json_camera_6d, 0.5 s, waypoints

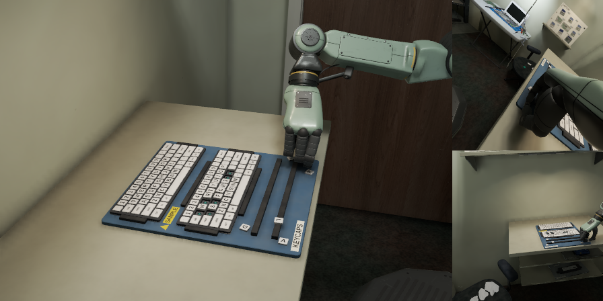R 175 26 1070, 0 88 48, -16 47 -87, 2, tips 22 40 129, 24 69 131, 8 53 90, -13 48 79. Base. Camera 537, 0 -88 -47
{"arm": {"position": [0.175, 0.026, 1.070], "rotation": [0.988, 0.079, -0.136, -0.157, 0.469, -0.869], "gripper": 0.002, "thumb": [0.022, 0.040, 0.129], "index": [0.024, 0.069, 0.131], "middle": [0.008, 0.053, 0.090], "ring": [-0.013, 0.048, 0.079]}, "base": [0.000, 0.000, 0.000]}

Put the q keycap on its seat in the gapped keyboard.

{"arm": {"position": [0.175, 0.017, 1.065], "rotation": [0.988, 0.079, -0.136, -0.157, 0.469, -0.869], "gripper": 0.000, "thumb": [0.023, 0.047, 0.126], "index": [0.026, 0.063, 0.128], "middle": [0.008, 0.053, 0.083], "ring": [-0.013, 0.048, 0.073]}, "base": [0.000, 0.000, 0.000]}
